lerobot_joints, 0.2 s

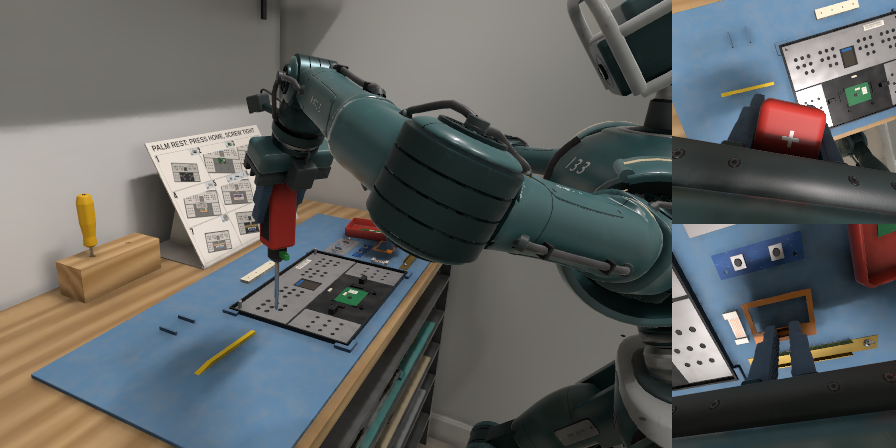R joints 78 52 -81 101 -97 90 -131, 467 -251 42, 0 0 -100, -2 -100 0, 13. L joints 118 54 -100 103 100 -74 19, 514 215 242, 38 -22 -90, -51 -86 0, 42. Torso joints 313. Base. Camera 165 786 458, 38 -86 -33, -91 -42 5
{"right_j1.pos": 78.1, "right_j2.pos": 52.2, "right_j3.pos": -81.3, "right_j4.pos": 101.1, "right_j5.pos": -97.4, "right_j6.pos": 90.5, "right_j7.pos": -130.7, "right_grip.pos": 12, "left_j1.pos": 118.1, "left_j2.pos": 54.4, "left_j3.pos": -100.4, "left_j4.pos": 103.0, "left_j5.pos": 100.5, "left_j6.pos": -73.9, "left_j7.pos": 18.6, "left_grip.pos": 38, "t1.pos": 313.2, "forward.pos": 0.0, "left.pos": 0.0, "turn_left.pos": 0.0}

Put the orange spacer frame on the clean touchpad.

{"right_j1.pos": 80.9, "right_j2.pos": 48.1, "right_j3.pos": -81.2, "right_j4.pos": 102.1, "right_j5.pos": -95.7, "right_j6.pos": 93.1, "right_j7.pos": -125.8, "right_grip.pos": 0, "left_j1.pos": 118.0, "left_j2.pos": 54.5, "left_j3.pos": -100.5, "left_j4.pos": 103.2, "left_j5.pos": 100.3, "left_j6.pos": -73.7, "left_j7.pos": 18.7, "left_grip.pos": 29, "t1.pos": 315.5, "forward.pos": 0.0, "left.pos": 0.0, "turn_left.pos": 0.0}
